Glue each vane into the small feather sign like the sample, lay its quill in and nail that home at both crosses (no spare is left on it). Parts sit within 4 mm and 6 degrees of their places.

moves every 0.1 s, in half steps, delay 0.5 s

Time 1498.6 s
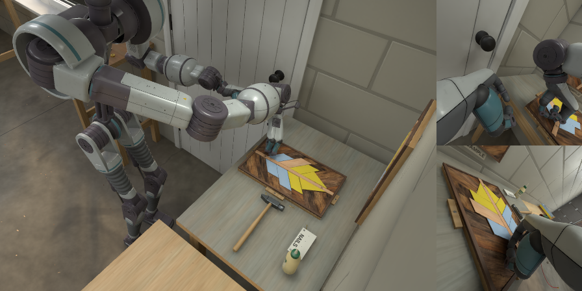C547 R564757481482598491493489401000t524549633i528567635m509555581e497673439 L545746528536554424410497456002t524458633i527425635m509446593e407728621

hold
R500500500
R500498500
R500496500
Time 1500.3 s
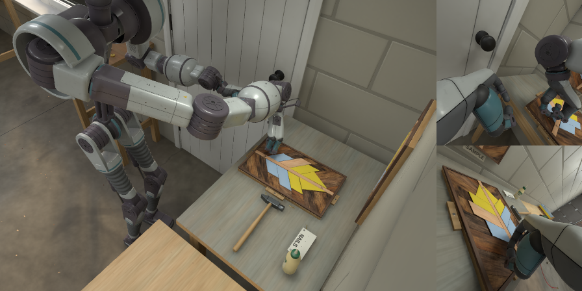C547 R564754481482598491493489401000t524549633i528567635m509555581e498671438 L545746528536554424410497456002t524458633i527425635m509446593e407728621

R501476496515490510500e497490468
R502484493522486512500e492500461
R503488491527484513500
R504490493529484514500
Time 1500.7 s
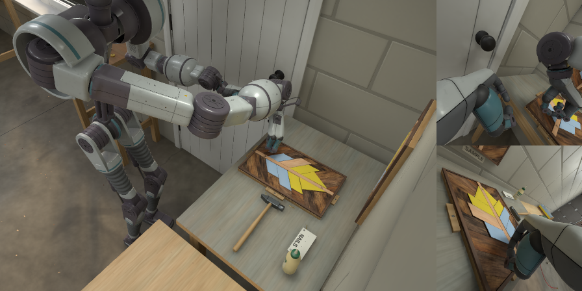C547 R564750481482598490493489401000t524549633i528567635m509556580e499666437 L545746528536554424410497456002t524458633i527425635m509446593e407728621

R504492493529484514500
R504492493531482512500
R504494493531482512500
R503494491532484509500
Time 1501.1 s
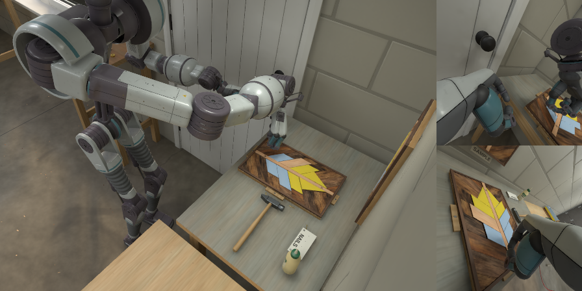C547 R564745481475597503503504400000t524549633i528567635m509556580e498665429 L545746528536554424410497456002t524458633i527425635m509446593e407728621

R504494493531484507500
R503494491531484507500
R502494493533484507500
R502496493533484505500e482508461
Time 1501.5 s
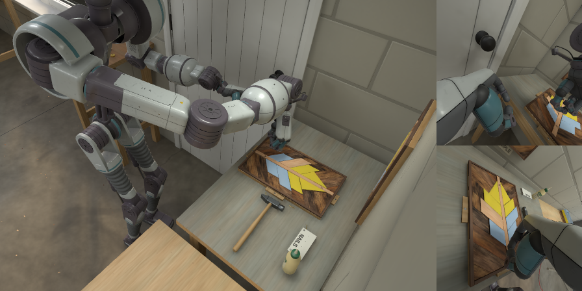C547 R564743480463591519515526404000t524549633i528567635m509556580e496665421 L545746528536554424410497456002t524458633i527425635m509446593e407728621

R504494493532484501500
R504494493533484499500
R502496491535484498500
R502498491533484499500
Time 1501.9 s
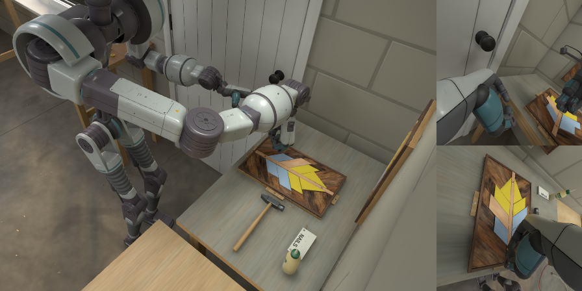C547 R565742479455582534523548416000t524549633i528567635m509556580e493667413 L545746528536554424410497456002t524458633i527425635m509446593e407728621

R502498493532486497500
R503496495534488494500
R502498491533488490500
R502496491534488488500
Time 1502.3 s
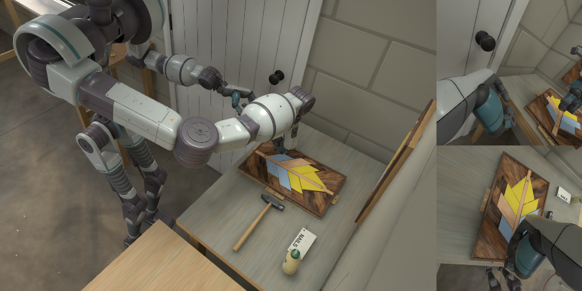C547 R565740478449572547533567433000t524549633i528567635m509556580e489670406 L545746528536554424410497456002t524458633i527425635m509446593e407728621

R500498492534488488500
R500500494531490486500e469530474
R501500496531492485500
R501498496530492483500
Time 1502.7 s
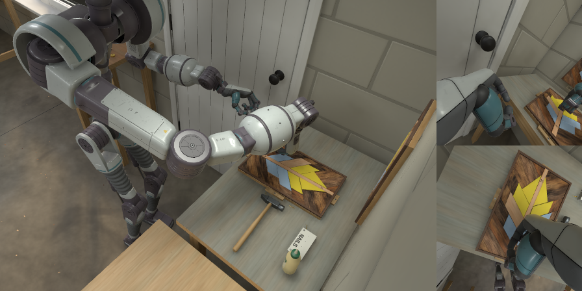C547 R565739477446562557542579455000t524549633i528567635m509556580e483676399 L545746528535554424410496456002t524458633i527425635m509446593e407728621

R498502494530494481500e459552481
R500500492529496479500
R500502492529496477500
R500500494528498475500
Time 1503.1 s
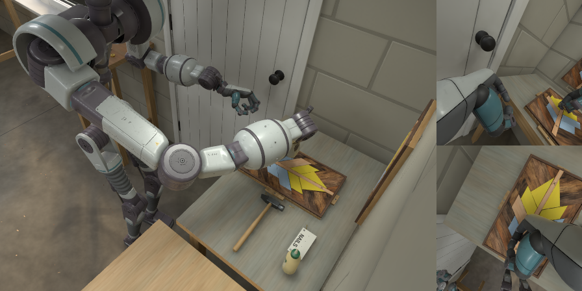C547 R566738476446553566553582478000t524549633i528567635m509556580e477682394 L545746528536554424410497456002t524458633i527425635m509446593e407728621

R498502494526502474500
R498502494523504472500
R498502492522504470500 L501500496
R496504495518506470500 L508500471493502498500
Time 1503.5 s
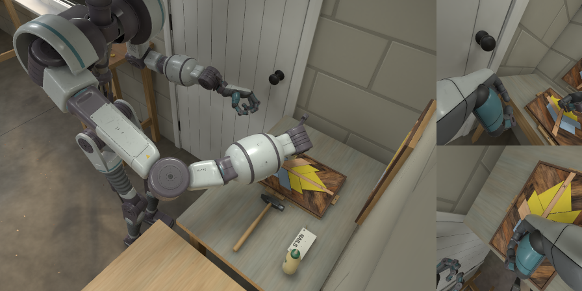C547 R566738475450546574566575498000t524549633i528567635m509556580e468692390 L545746528536554424410497456002t524458633i527425635m509446593e407728621

R496506493516510468500 L518502440485504498500e525532463
R498504494514512469500 L527500417480504497500e537544447
R498506492512514469500 L529502402478506496500
R496506495507516469500 L531502395475506495500
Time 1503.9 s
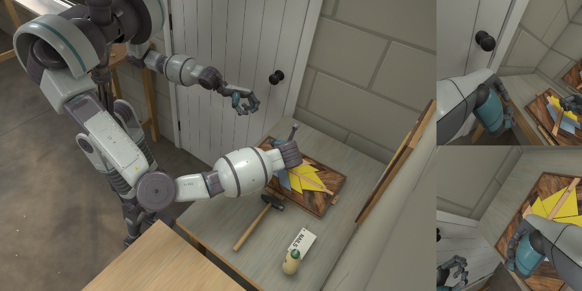C547 R566738474460541582580559509000t524549633i528567635m509556580e458702387 L545746527536554424410497456002t524458633i527425635m509446593e407728621

R494506493505518469500 L530502397475506495500
R495506497504516472500 L525506409478506496500
R495512497501514477500 L519514423483506499500
R498528501500508487500e473520506 L513524440
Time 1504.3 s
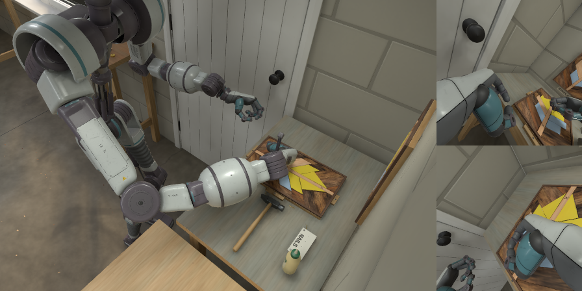C547 R567739473476541588592538507000t524549633i528567635m509556580e446712385 L550746511534543416409493459002t524458633i527425635m509446593e414737610

R500540500e488516510 L509532452
R502544499e496514514 L505536459
R500538500e496514514 L504530465
R500520500e496506507 L502516479
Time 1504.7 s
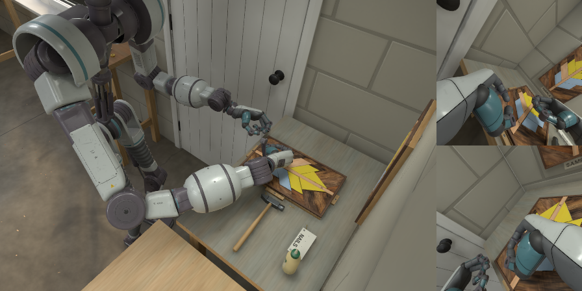C547 R566740472495542591598518497000t524549633i528567635m509556580e435719385 L556747491531528409407490465002t524458633i527425635m509446593e422745595

Re497502503 L500510494500500500500
R500502500
Lm500500501
L499508498
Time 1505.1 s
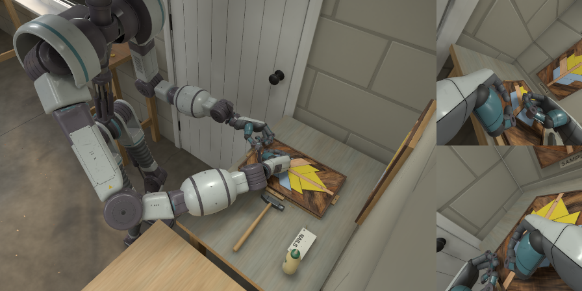C547 R567748472497541591599516496000t524549633i528567635m509556580e433722387 L558753481531527409407490465002t524458633i527425635m509446593e423749586

R502500499 Lm500499501
hold
R504498499
hold
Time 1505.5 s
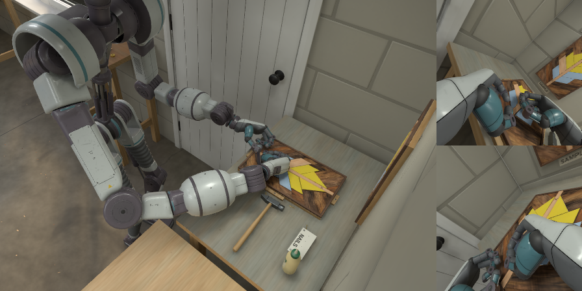C547 R566750472497541591599516496000t524549633i528567635m509556580e433723388 L558753481531528409407491465002t524458633i527425635m508446593e423749585

hold
hold
R497502511 L501502502501502502500
R492502523 L501498502506504500500m501500500
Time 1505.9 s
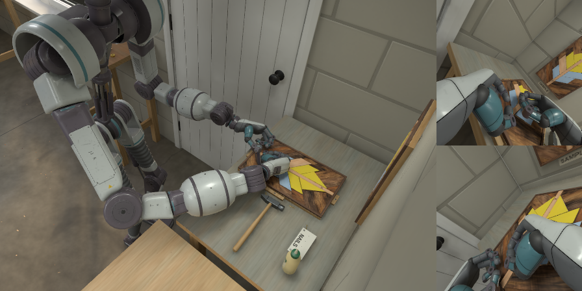C547 R566750472497541591599516496000t524549633i528567635m509556580e433723388 L557753481531528409407491465003t524459633i527425635m508446593e422749584

R493504525 L501498504512506498500
R496504522 L502498506516506497500e528490531
R498510513 L502498506516504497500
R497512505 L499498504512504497500
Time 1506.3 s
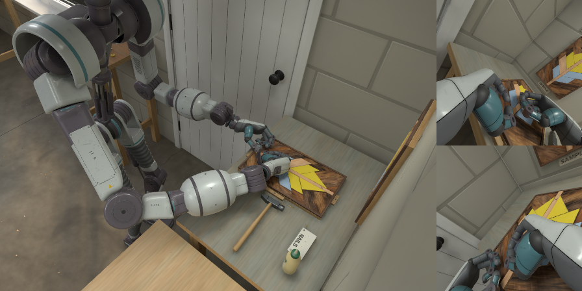C547 R566750473497541591599516496000t524549633i528567635m509556580e433723388 L557753481531529409407491465003t524459633i527425635m508445593e423749585

R499508498
R499504498
R501504496 Lm499500500
R502504491
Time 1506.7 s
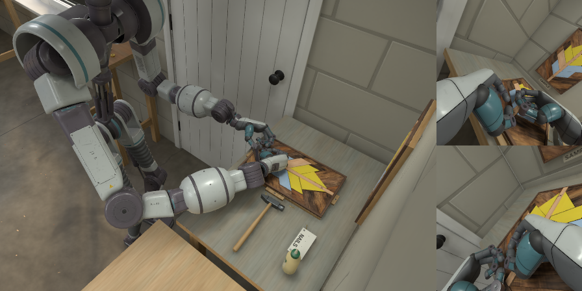C547 R565751477497542591599516496000t524549633i528567635m509556580e433724389 L558753482528538412405497468003t524459633i527425635m509446593e427748590

R501502489
R500502487
R500502487
R501502489
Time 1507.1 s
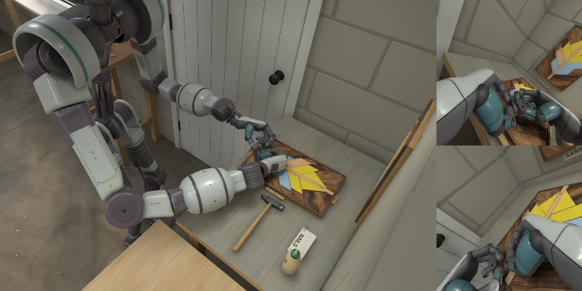C547 R565752477497542591599516496000t524549633i528567635m508555580e433724390 L557753482528540413405498469003t524459633i527425635m509446593e428747591

R502502491
R502502491
hold
hold
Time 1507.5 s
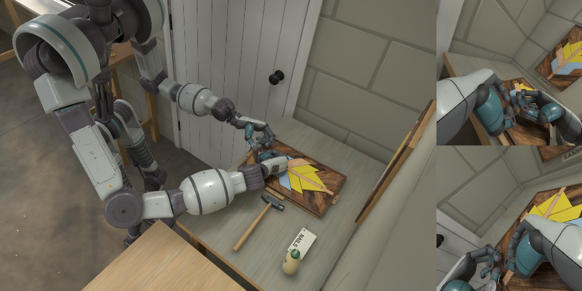C547 R565752475497542591599516496000t524549633i528567635m508555580e432724389 L557753482528540413405498469003t524459633i527425635m508446593e428747591

R500500500
R500496500
R502492501
R504490501t500502499i500498500m500500501
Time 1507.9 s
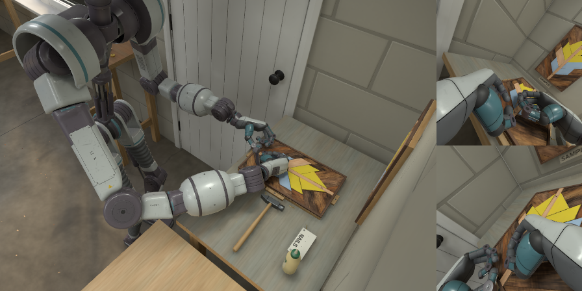C547 R566752473497542591599516496000t524549633i528567635m508555580e432724389 L557753482528540413405498469003t524459633i527425635m508446593e428747591

R508492498t500501499i500499500m500499503
R511494495
R509498495i500498499m500500503
Rm500500502
hold
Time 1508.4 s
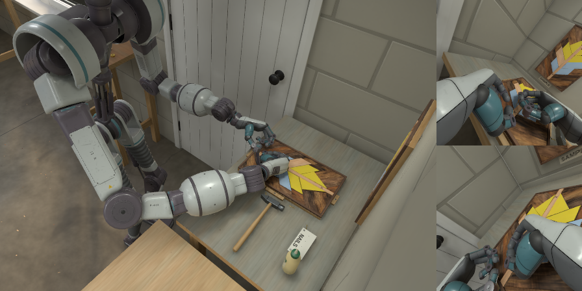C547 R566751473497542591599516496000t524549633i528567635m509556580e433723388 L557753482528540413405498469003t524459633i527425635m508446593e428747591

L500500500
hold
Rt501502499
hold
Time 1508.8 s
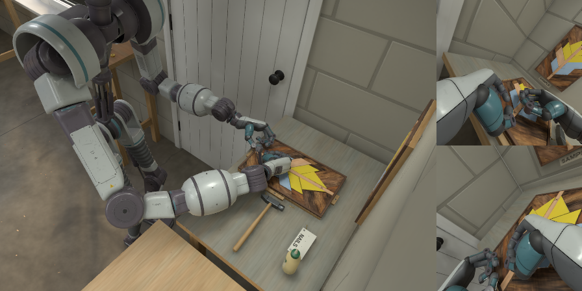C547 R568750472497542591599516496000t524549633i528566635m509555584e434723389 L557753482528540413405498469003t524459633i527425635m508446593e428747591

hold
R498500501
Rm500500499
hold
hold
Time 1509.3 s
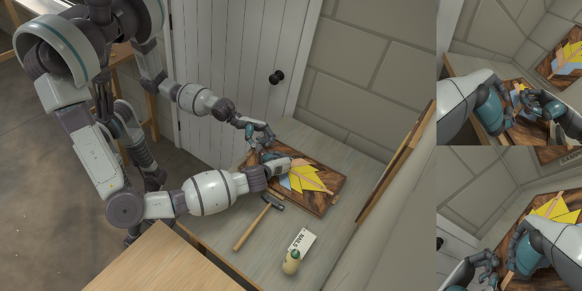C547 R568750472497541591599516496000t524548633i528566635m509555584e434723389 L557753482528540413405498469003t524459633i527425635m508446593e428747591

R490500503500498494500t500503499
R479500506498496488500m500500499e480508496
R473502508498496488500e477508492
R473498508498494488500i501497499
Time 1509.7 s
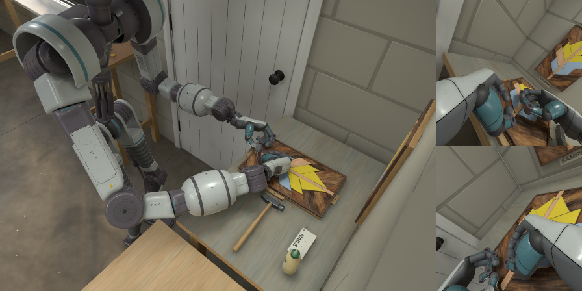C547 R567750472497541591599516496000t524548633i528566635m509555584e434723389 L557753482528540413405498469003t524459633i527425635m508446593e428747591

R475502507498494488500
R479502506499494490500m500501499
R487504504
R492508502499498498500
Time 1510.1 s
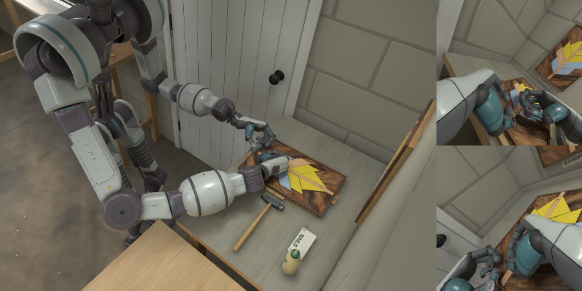C547 R564750474498542591600510498000t524549633i528567635m509555583e430724388 L557753482528540412405498469003t524459633i527425635m508446593e428747591

R499508502i500497498m500500499
R501504502
hold
Rt501504498
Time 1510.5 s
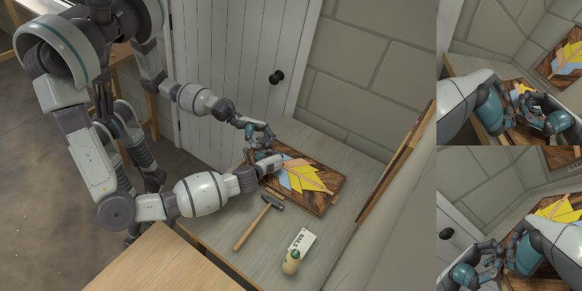C547 R559750475497543590600503502000t524549633i528566636m509555582e426726388 L557753482528540413405498469003t524459633i527425635m508446593e428747591

hold
R499502498
hold
R499504498
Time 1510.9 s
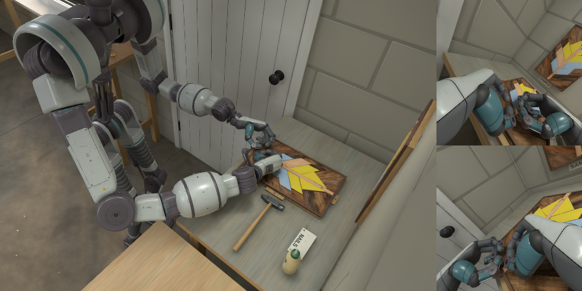C547 R559751475497544590600502502000t524549633i528566635m509555581e426726388 L557753482528540413405498469003t524459633i527425635m508446593e428747591

hold
R500502500
R500502500
hold
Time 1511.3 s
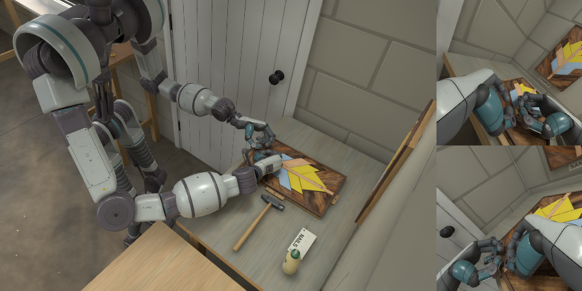C547 R559751475497544590600502502000t524549633i528566635m509555581e426726388 L557753482528540413405498469003t524459633i527425635m508446593e428747591

R500504500
R500502500
hold
hold
